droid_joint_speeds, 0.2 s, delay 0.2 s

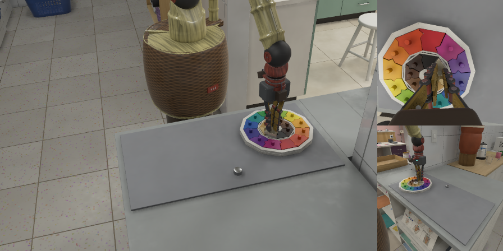R joints 5 24 34 88 0 33 5, 601 -53 71, 0 0 -100, -18 -98 0, 10. Torso joints 316. Base. Camera 1355 -892 922, -67 44 -60, 58 81 -6

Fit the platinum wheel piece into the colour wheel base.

[0.00, 0.03, 0.01, -0.02, 0.00, -0.03, 0.00, 0.95, 0.000, 0.000, 0.000, 0.00]
